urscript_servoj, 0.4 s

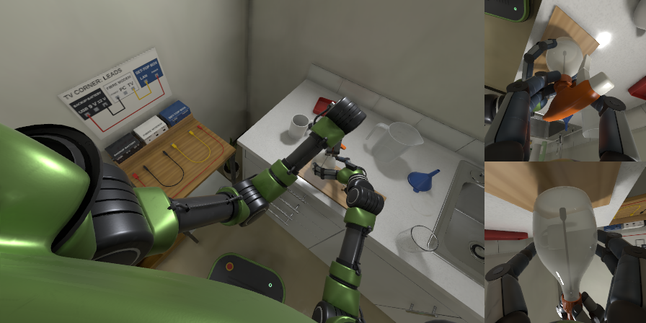R joints 2 -5 110 12 -39 -123, 604 -130 86, 55 67 -51, -77 64 1, 80, tips 0 -49 145, 12 50 146, -12 47 147. L joints -34 33 91 -19 -87 -138, 608 -117 176, 3 -21 -98, 99 16 -1, 17, tips 0 17 144, 12 -15 145, -12 -20 146. Torso joints 692. Base. Camera 97 24 773, 48 20 -85, 37 -93 0
servoj([0.0362, -0.0865, 1.9244, 0.2136, -0.6866, -2.1490]) # right
rq_move(92) # right
set_thumb([0.000, -0.049, 0.145]) # right
set_index([0.012, 0.050, 0.146]) # right
set_middle([-0.012, 0.047, 0.147]) # right
servoj([-0.5905, 0.5828, 1.5939, -0.3235, -1.5222, -2.4094]) # left
rq_move(220) # left
set_thumb([0.000, 0.017, 0.144]) # left
set_index([0.012, -0.015, 0.145]) # left
set_middle([-0.012, -0.020, 0.146]) # left
set_torso([0.692])
set_base([0.000, 0.000, 0.0000])

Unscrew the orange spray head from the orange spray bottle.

servoj([-0.2593, -0.1409, 1.9723, -0.7575, -0.8992, -1.1097]) # right
rq_move(122) # right
set_thumb([0.000, -0.030, 0.144]) # right
set_index([0.012, 0.032, 0.145]) # right
set_middle([-0.012, 0.032, 0.146]) # right
servoj([-0.6740, 0.6402, 1.4967, -0.6737, -1.7598, -1.9111]) # left
rq_move(250) # left
set_thumb([0.000, -0.017, 0.124]) # left
set_index([0.012, 0.011, 0.132]) # left
set_middle([-0.012, 0.017, 0.125]) # left
set_base([0.000, 0.000, -0.0003])
